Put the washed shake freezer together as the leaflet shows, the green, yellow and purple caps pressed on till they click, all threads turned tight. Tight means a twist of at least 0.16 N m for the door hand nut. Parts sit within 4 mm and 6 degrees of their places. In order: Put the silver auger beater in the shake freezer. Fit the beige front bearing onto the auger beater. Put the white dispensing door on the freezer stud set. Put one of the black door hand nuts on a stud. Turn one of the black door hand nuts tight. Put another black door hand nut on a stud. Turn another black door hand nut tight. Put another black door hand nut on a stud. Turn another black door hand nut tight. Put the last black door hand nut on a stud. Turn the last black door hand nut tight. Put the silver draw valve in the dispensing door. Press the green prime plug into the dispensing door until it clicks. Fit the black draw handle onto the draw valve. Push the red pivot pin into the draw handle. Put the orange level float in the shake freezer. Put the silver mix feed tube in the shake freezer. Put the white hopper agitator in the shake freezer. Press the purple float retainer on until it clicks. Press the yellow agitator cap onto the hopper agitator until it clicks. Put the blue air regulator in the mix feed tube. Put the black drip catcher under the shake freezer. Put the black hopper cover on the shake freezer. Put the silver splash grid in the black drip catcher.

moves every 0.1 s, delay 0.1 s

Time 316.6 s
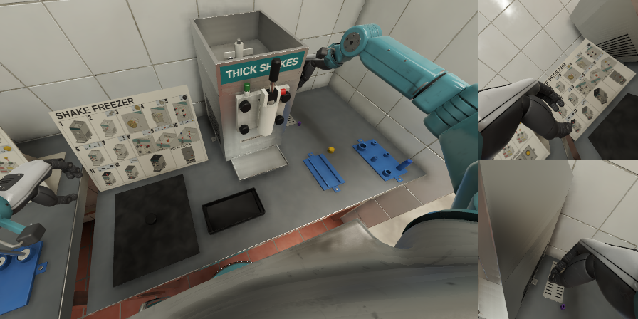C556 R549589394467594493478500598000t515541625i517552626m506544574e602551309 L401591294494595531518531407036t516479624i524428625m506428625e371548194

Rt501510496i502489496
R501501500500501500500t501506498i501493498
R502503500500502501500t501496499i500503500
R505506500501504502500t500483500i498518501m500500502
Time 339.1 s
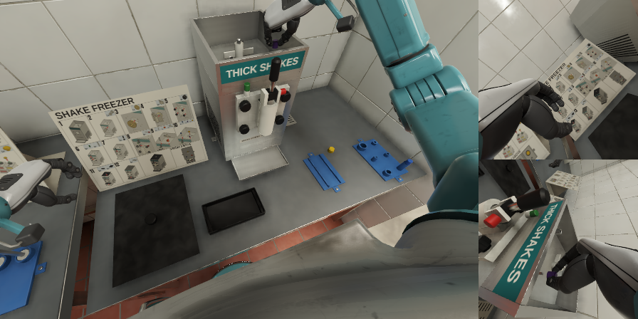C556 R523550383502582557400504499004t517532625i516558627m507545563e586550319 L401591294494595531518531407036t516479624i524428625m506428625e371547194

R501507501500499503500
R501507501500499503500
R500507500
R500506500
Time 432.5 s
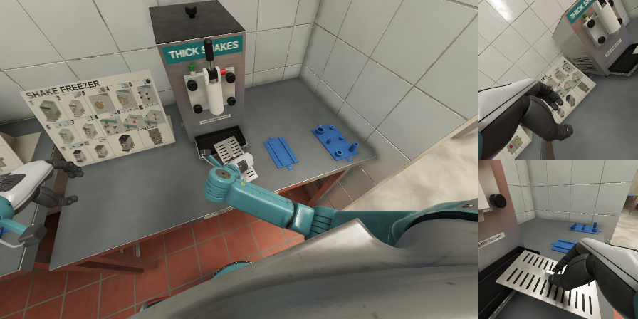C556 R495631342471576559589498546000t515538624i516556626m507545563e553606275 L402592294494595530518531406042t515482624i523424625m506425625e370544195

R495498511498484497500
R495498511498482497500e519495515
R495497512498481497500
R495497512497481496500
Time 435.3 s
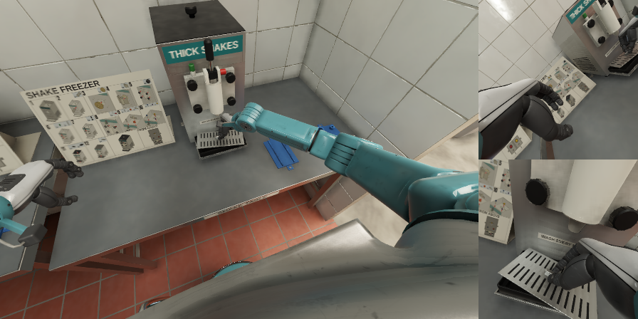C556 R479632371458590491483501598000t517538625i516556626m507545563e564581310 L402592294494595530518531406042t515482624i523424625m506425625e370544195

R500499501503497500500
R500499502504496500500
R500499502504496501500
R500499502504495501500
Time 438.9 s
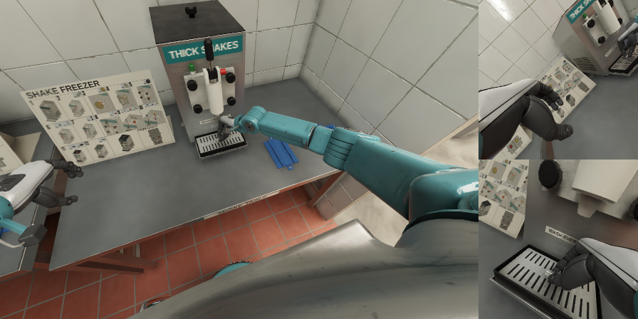C556 R478638374460591490461493592000t516538624i516556626m507545563e562578312 L402592294494595530518531406042t515482624i523424625m506425625e370544195

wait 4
R501501500
hold
hold
R501502500t500507498i501493498
Rt499500500i500499500
Rt500499500i500501500
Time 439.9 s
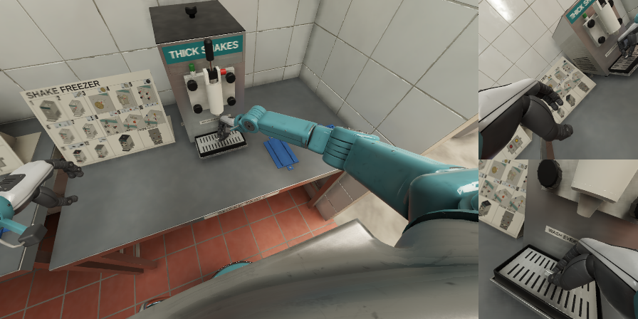C556 R478638374460591489461494592000t517537624i516557626m507545563e562578312 L402592294494595530518531407042t515482624i523424625m506425625e370544195

Rt500498500i500501500
Rt500497500i500502500
Rt499497500i499503500
Rt498490500i499509499m500499504
Rt497488500i499507499
Rt497487500m500499508
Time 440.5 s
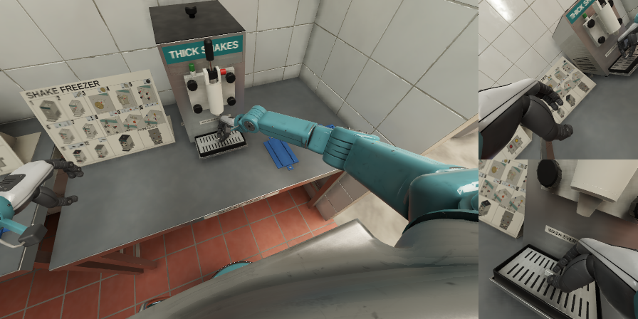C556 R479638374460591489461494592007t517532624i515564625m507544565e562578312 L402592294494595530518531406042t515482624i523424625m506425625e370544195

Rt497489500
hold
Rm499501503
R501500499t498496501m500500502
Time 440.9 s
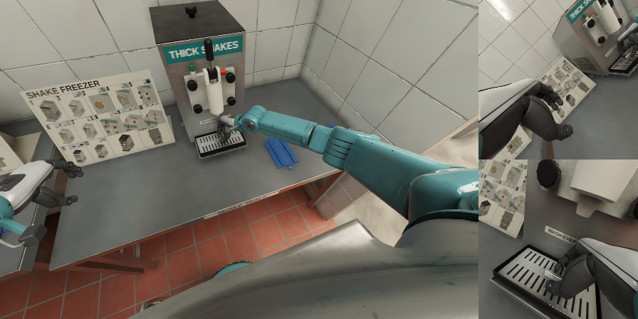C556 R479638374460591489461494592015t516525623i515566625m507543571e562578312 L402592294494595530518531406042t515482624i523424625m506425625e370544195

R503496499m500500502
R507491496t498499501m500500502
R510485489t500504501
R513483478t501506500e531497496
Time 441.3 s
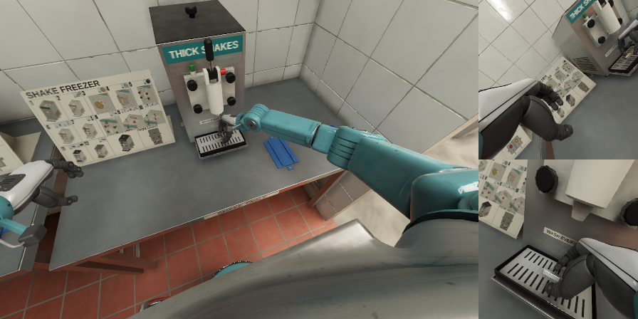C556 R481634372460591489461494592017t514523625i515566625m506543573e568578312 L402592294494595530518531406042t515482624i523424625m506425625e370544195

R515483467
R516485459t501503500
R516484457
R514485460
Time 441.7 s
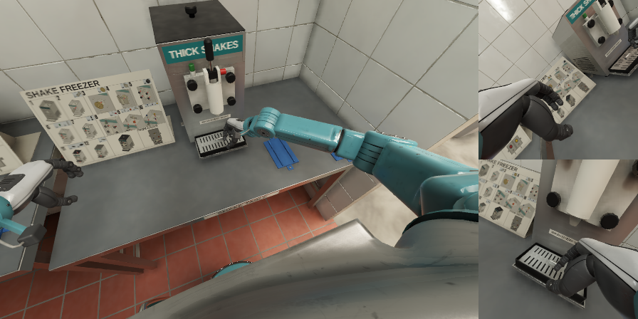C556 R488627356460591490461493592012t515528625i515566625m506544574e583578307 L402592294494595530518531407042t515482624i523424625m506425625e370544195

R512487465
R509490474
R506494483
R503497491
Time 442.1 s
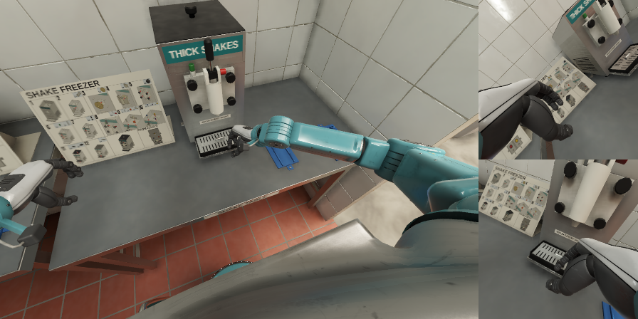C556 R493622344460591489461494592012t515528625i515566625m506544574e591577302 L402592294494595530518531407042t515482624i523424625m506425625e370544195

hold
hold
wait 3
R499499500
hold
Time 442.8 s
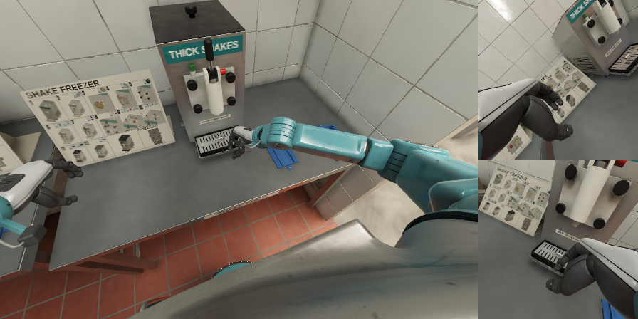C556 R493622344460591489461494592012t515528625i515566625m506544574e591577302 L402592294494595530518531406042t515482624i523424625m506425625e370544195

hold
hold
hold
hold
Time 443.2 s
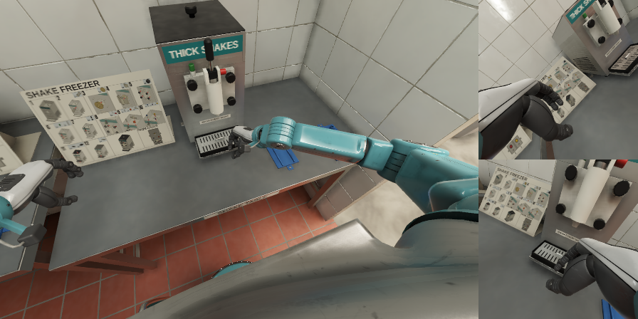C556 R492622344460591489461494592012t515528625i515566625m506544574e591577302 L402592294494595530518531406042t515482624i523424625m506425625e370544195

hold
hold
hold
hold
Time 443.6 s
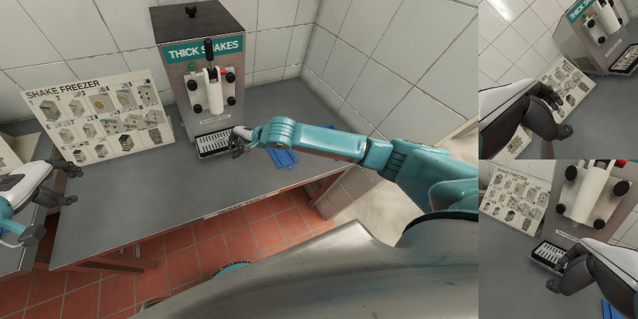C556 R492622344460591489461494592012t515528625i515566625m506544574e591577302 L402592294494595530518531406042t515482624i523424625m506425625e370544195

done
